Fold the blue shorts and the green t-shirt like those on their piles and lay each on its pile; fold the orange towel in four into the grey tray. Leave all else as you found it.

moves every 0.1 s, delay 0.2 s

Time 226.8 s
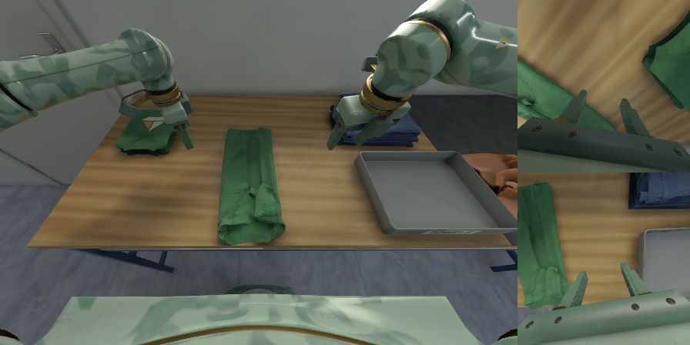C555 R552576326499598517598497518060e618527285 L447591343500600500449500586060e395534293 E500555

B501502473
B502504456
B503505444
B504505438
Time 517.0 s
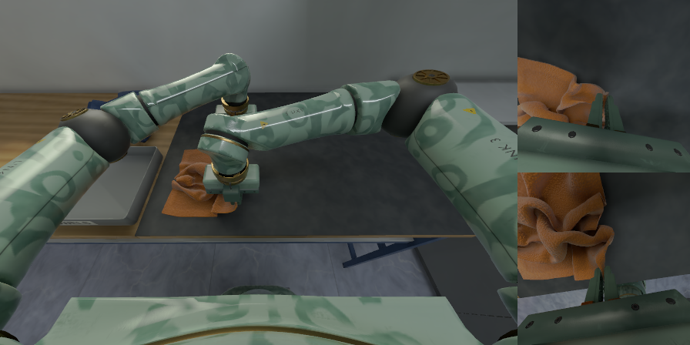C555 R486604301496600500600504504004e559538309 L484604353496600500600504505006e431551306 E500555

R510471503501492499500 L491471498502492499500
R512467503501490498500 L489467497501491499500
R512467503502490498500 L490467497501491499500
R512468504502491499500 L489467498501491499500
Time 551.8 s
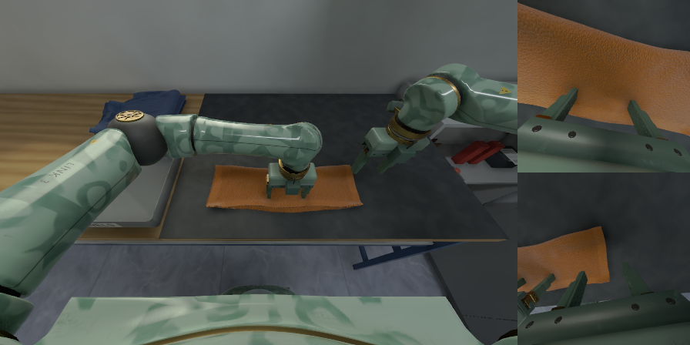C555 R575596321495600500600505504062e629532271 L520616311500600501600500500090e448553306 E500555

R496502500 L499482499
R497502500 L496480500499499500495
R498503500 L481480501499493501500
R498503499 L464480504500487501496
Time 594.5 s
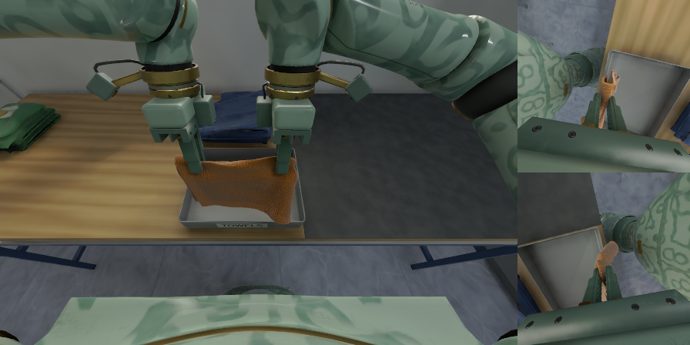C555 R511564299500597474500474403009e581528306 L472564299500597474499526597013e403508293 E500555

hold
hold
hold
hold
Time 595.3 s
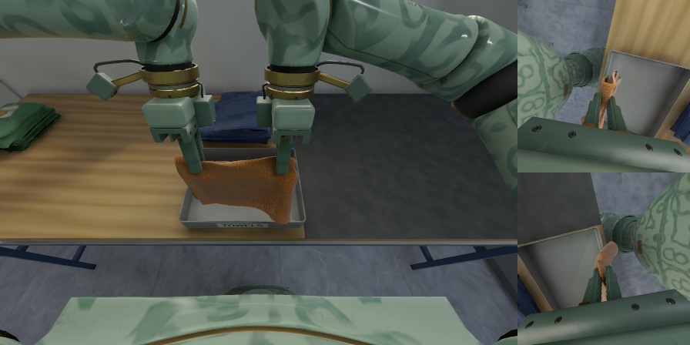C555 R511564299500597474500474403009e581528306 L472564299500597474499526597013e403508293 E500555

R500507496500500500500 L500507497
R500515494499500500500 L500515495499500500500
R500519493 L499519494498500500500
R500519493499500500500 L499519494
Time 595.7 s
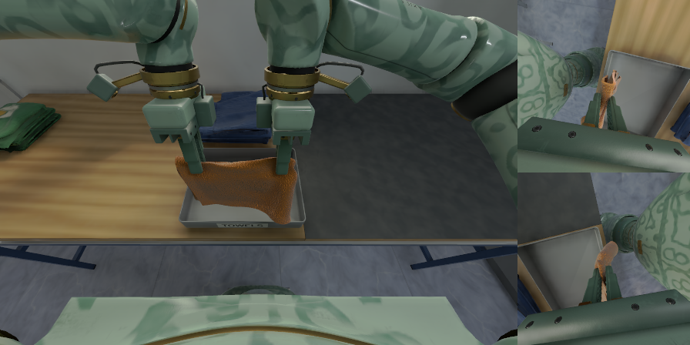C555 R511565298500596474500474404009e581529307 L472565299500597474499526597013e403508293 E500555

R500519492498500500500 L499519493499500500500
R501518493 L499518494499500500500
R501517497498500499500 L499517498498500500500
R500515501 L500515502498500500500
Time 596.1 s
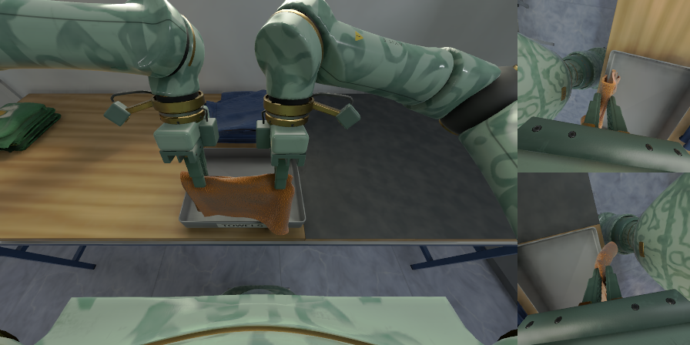C555 R511574295500596471500472404009e582536307 L472574296500596472499528596013e402514295 E500555

R500514503498499500500 L500514504498500500500
R501513504498500500500 L500513504498500500500
R501512508497500500500 L500512507498500500500
R500512511 L500512511498500501500
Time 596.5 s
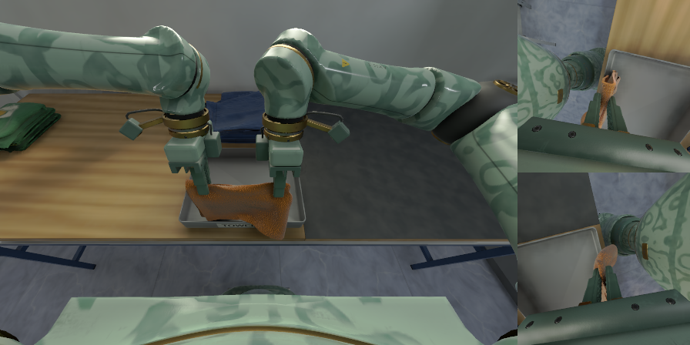C555 R511581295500595469501469405009e582540306 L472581296500595469499531595013e402519296 E500555

R500511513498500500500 L499512513498500500500
R500511513498500500500 L499511513498500500500
R500511513498500500500 L500510513498500500500
R500511513498500500500 L500510513498500500500
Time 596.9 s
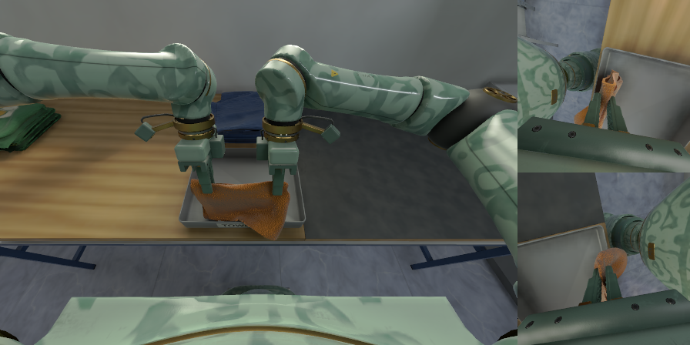C555 R511586300500594466501466406009e582543306 L472586301500594465499535594013e404523298 E500555

R500511513497500500500 L500511513498500500500
R500511513497500500500 L500511513498500500500
R500510513498500500500 L500511513498500500500
R500511513498500500500 L500511513498500500500
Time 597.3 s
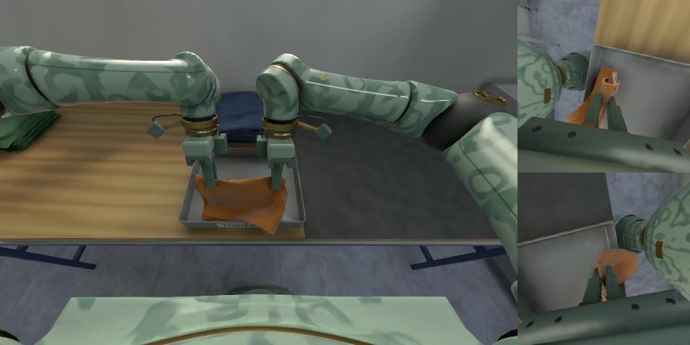C555 R511591305500593462501462407009e580544306 L472591306500593462499538593013e406527300 E500555

R500511513 L500511513
R500511513 L500511513
R500510513 L500511513
R500511513 L500511513
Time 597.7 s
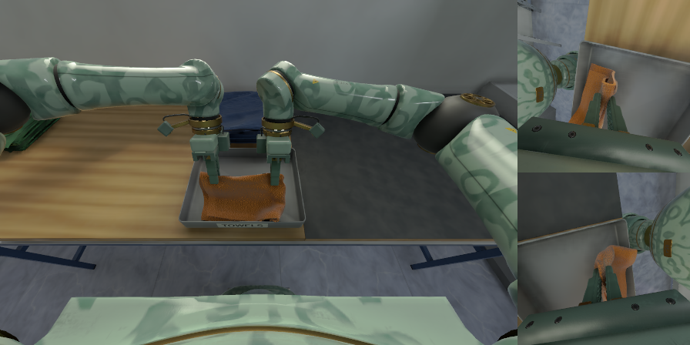C555 R511596311500591459501459409009e578545307 L472596312500591459499541591013e409531301 E500555

R500511513 L500511514
R500511513 L500511513
R500511513 L500511513
R500511513 L500511513
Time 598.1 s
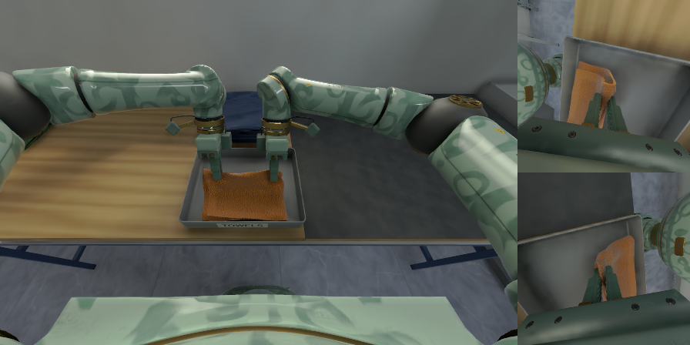C555 R511601317500591459501459409009e576546307 L472601318500591459499541591013e412535303 E500555

R500511513 L500511513
R500511513 L500510513
R500508512501500500500 L500508512
R500505511 L500506511501500500500
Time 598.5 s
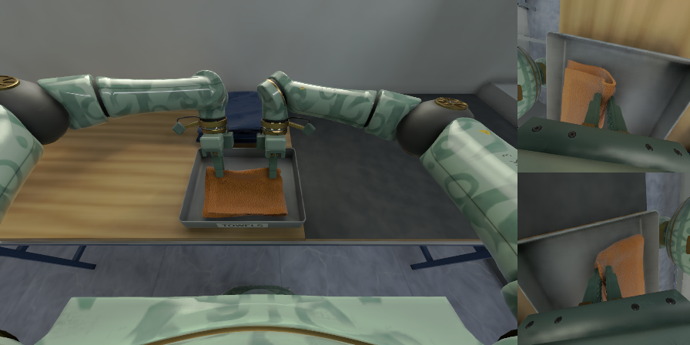C555 R511606323500591459501459409009e572548307 L472606324500591459499541591013e415538304 E500555

R500503511502500500500 L500504511502500500500
R500503511 L500504510502500500500
R500504510502500500500 L500504510502500500500
R499504509 L500504510502500500500
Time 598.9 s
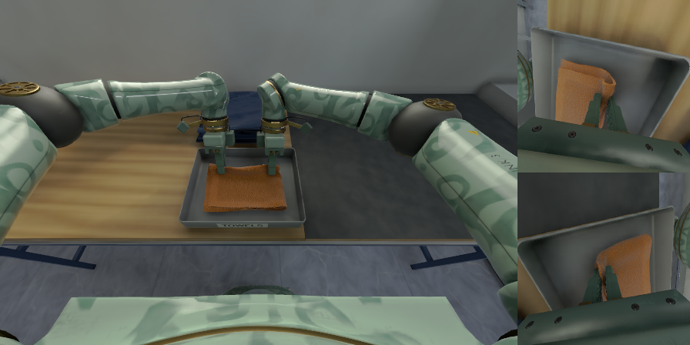C555 R511609328500592461501461408009e569548308 L472609329500592460499540592013e419541305 E500555

R500503506 L500502506
L500500502
hold
hold
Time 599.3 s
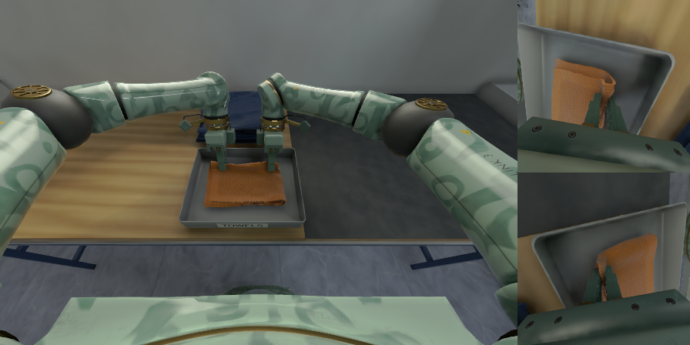C555 R511611332501593462501462407009e566548308 L472611333500593462499538593013e421542305 E500555

hold
R500499502500501500511 L500499502500500500510
R500499504500501500519 L500499503500500500515
R499499505 L501499504
R499499505501500500508 L500499504501500500508
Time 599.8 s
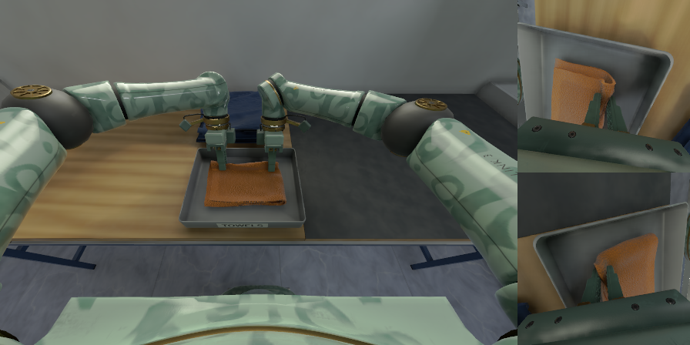C555 R511611332500593462500462407020e566548308 L472611333500593462499538593022e421542305 E500555

R500499505 L500499504
R501499505 L500499503500500500500
hold
R500499501 L500499501
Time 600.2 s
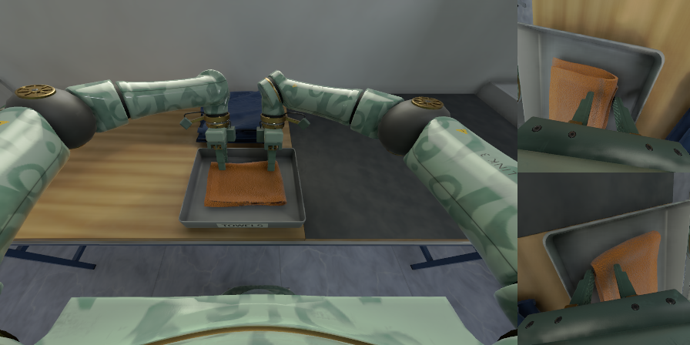C555 R510611335500593463500463407036e565548308 L472610335500593463499537593036e422542306 E500555

R500494501 L500495502501500500500
R500489503501499500500 L500490503
R500487504 L500487504502500500500
R500487504502500500500 L500487504
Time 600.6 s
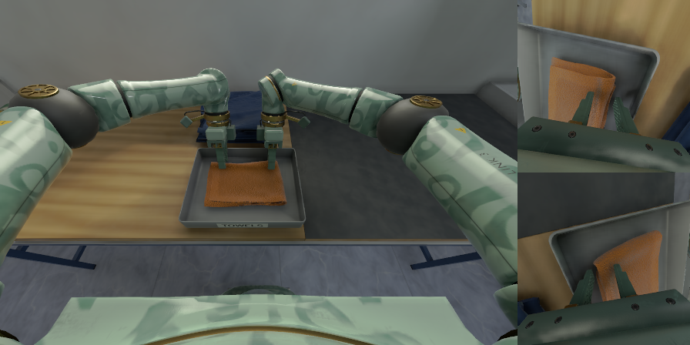C555 R511610336500593463500463407036e564547308 L472610336500593463499537593036e423542306 E500555

R500487504 L500487504502500500500
R500486505502500500503 L500486505502500500503
R500481506504500500500 L500480506504500500500
R500475507506500500504 L500474507506500500500
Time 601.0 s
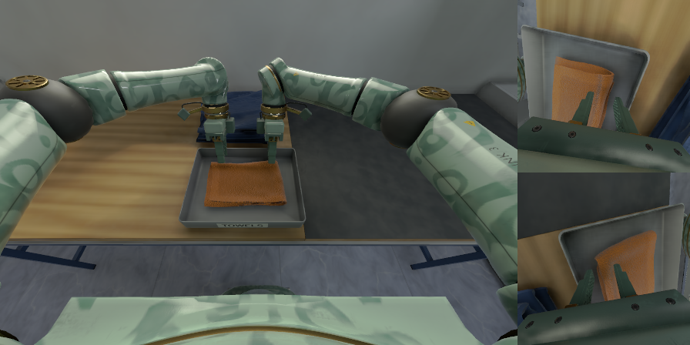C555 R511604338500594465501465406036e564543309 L472604338500594465499535594036e422538306 E500555

R500471507507500500500 L500471507507500500500
R500472506507500500500 L500472506506500500500
R500483504 L500483504504500500500
R500494501
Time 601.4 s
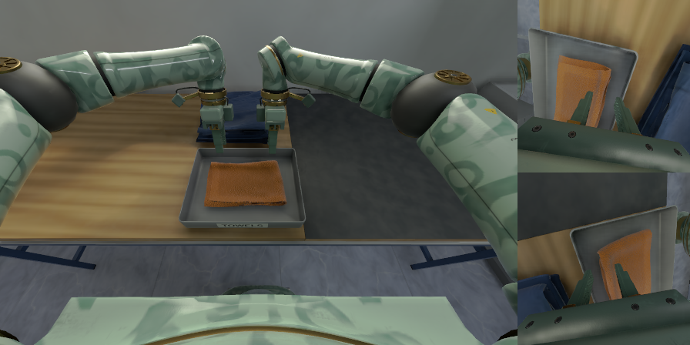C555 R510595341500596472501472404040e565537309 L472595341500596473499527596039e421532306 E500555

hold
hold
L500499499
hold
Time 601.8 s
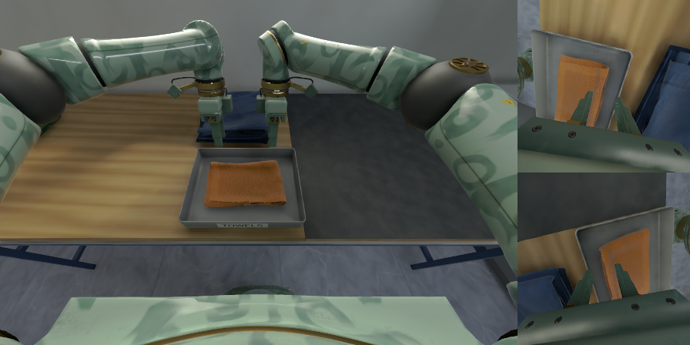C555 R510590342500597476501476403040e566534309 L472590343500597476499524597039e420530305 E500555

R500499499
hold
hold
R500499499
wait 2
R507488494503503499510 L494488493503498501511
R513478488506505499520 L488477487506495501521
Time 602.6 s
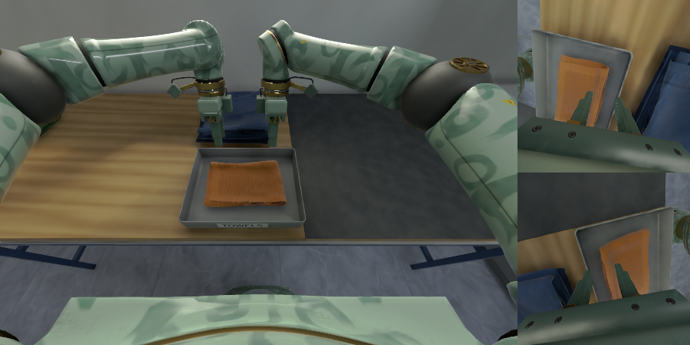C555 R510590342500597476501476403040e566534309 L472590343500597476499524597039e420530305 E500555

R516472484508506499500 L486472484507494501500
R517474484507506499505 L485474483507494501505
R522480483505506499500 L482481482505493501500
R529487480503507499505e537501489 L478487480503492501505
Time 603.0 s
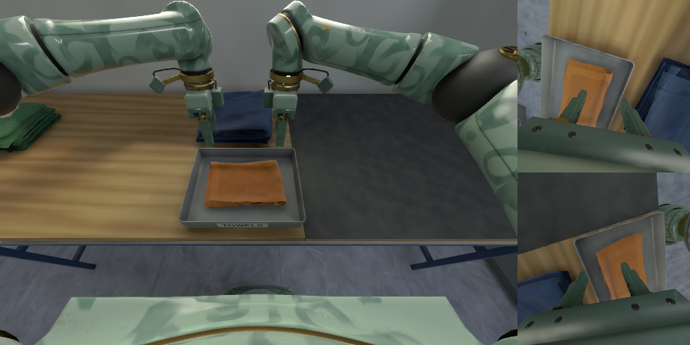C555 R516581338500599485494485401065e576531308 L467582338500599484493516598065e412524302 E500555

R532490478503508499500e538502487 L477489478502492501500
R533491477502508499505 L477489477503493501505
R532490478502508499500 L476490477503492501500
R532490478502508499505 L476490478502492500505
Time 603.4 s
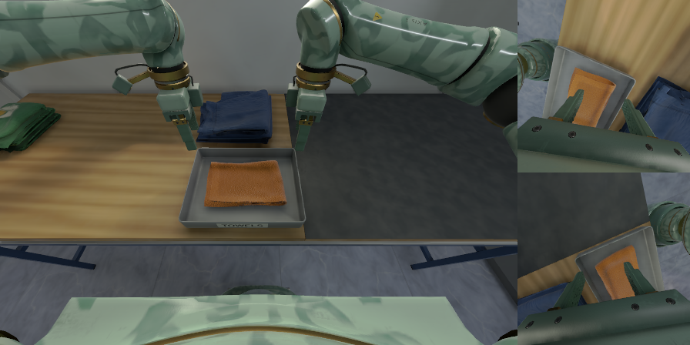C555 R527575329499600491483491402075e591529303 L458576329500600490482510598075e400518295 E500555

R533490478502508499500 L476490478502492500500e475491475
R533490478502508499505 L476490478502492501505
R533490478503507499500 L476489478503492501500
R532491478503507499505 L476491478502492501505
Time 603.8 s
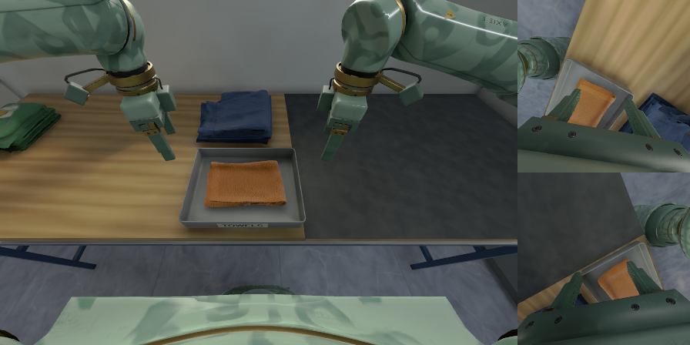C555 R541572321499600495471495404085e606529295 L448572320501600495471505595085e388516285 E500555

R532491478502508499500 L476490479502492501500
R530491479502508499500 L478491480502493501500
R520494486 L486494486502496501500
hold
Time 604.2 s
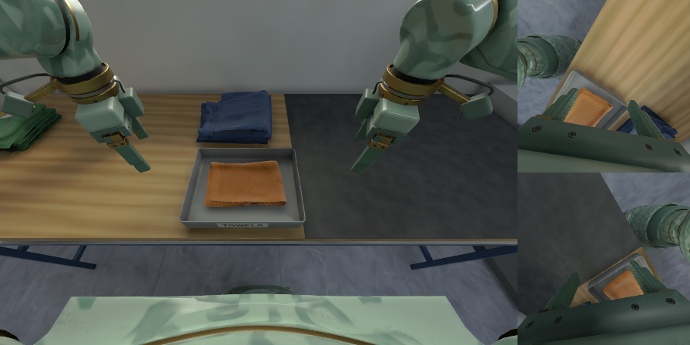C555 R555568312500600500461499408090e619528284 L438568311501600499460501591090e379515273 E500555

hold
L500500501
hold
hold
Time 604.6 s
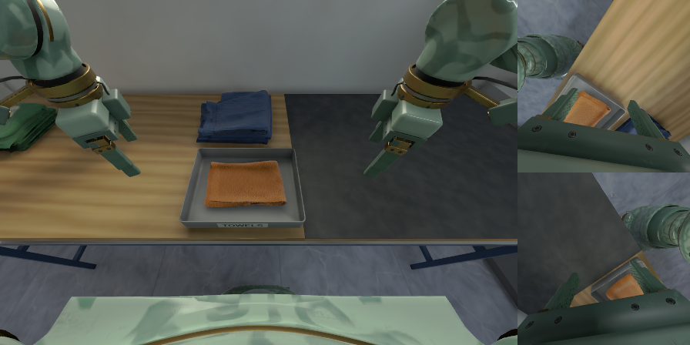C555 R558567309500600500459500409090e623527279 L436567309500600501458499591090e376515268 E500555

hold
L499499500
hold
hold
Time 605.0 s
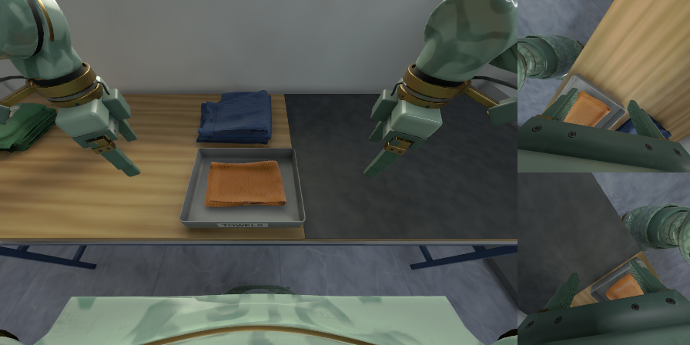C555 R558567309500600500459500409090e623527279 L436567309500600500458500591090e376515269 E500555

L500499499
hold
hold
hold
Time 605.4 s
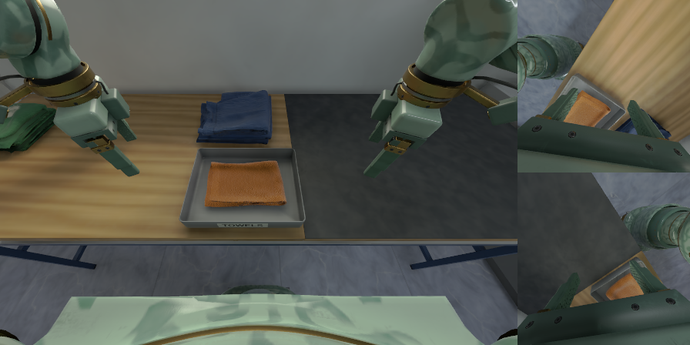C555 R558567309500600500459500409090e623527279 L436567309500600500458500591090e376515268 E500555

hold
hold
hold
hold
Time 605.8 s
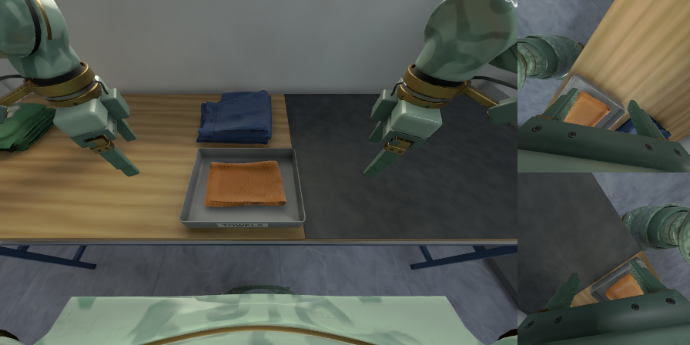C555 R558567309500600500459500409090e623527280 L436567309500600500458500591090e376515268 E500555

done
